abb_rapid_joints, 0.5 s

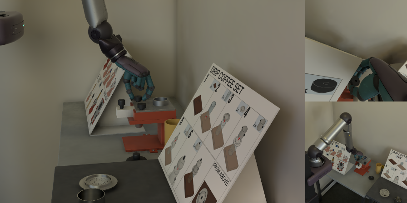R joints 11 58 4 112 15 -27 -10, 531 -60 110, 0 0 -100, 97 -26 0, 26, tips 15 27 124, 23 67 125, 6 68 125, -10 43 56, -22 42 51. Torso joints 858. Base. Camera 475 -1520 509, 7 96 -28, 100 -7 -1
MoveAbsJ [10.9,57.5,4.1,112.0,14.7,-27.2,-10.2], vmax, fine, tool0;
g_MoveTo 25.5;
Set_thumb [15.3,27.1,123.8];
Set_index [23.3,67.2,124.6];
Set_middle [5.9,68.1,124.5];
Set_ring [-10.0,43.3,55.8];
Set_little [-21.8,41.6,50.9];
Set_torso [857.8];
Set_base [0.0,0.0,0.0];

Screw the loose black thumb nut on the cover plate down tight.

MoveAbsJ [53.3,71.5,41.3,102.2,-49.2,3.7,-28.1], vmax, fine, tool0;
g_MoveTo 28.9;
Set_thumb [15.3,24.8,123.8];
Set_index [23.3,68.8,124.5];
Set_middle [5.8,68.7,125.5];
Set_ring [-10.0,42.8,60.9];
Set_little [-20.9,39.4,56.1];
Set_base [-0.1,0.1,0.0];
